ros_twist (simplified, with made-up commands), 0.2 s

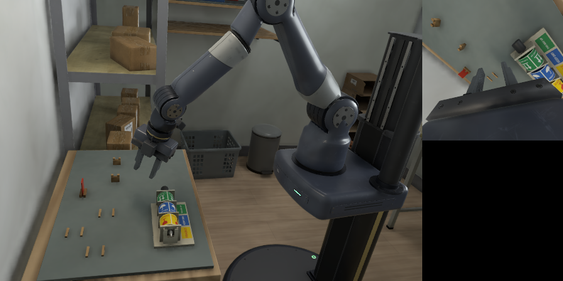R 577 -74 122, 23 -20 -95, -77 57 -30, 40. Base. Camera 698 764 625, -31 -85 -43, -95 30 9

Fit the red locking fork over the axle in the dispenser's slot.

twist: {linear: {x: 0.092, y: -0.041, z: 0.006}, angular: {x: 0.26, y: -0.17, z: -0.62}}
gripper: {position: 0.040}
cmd_vel: {linear: {x: 0.000, y: 0.000}, angular: {z: 0.00}}
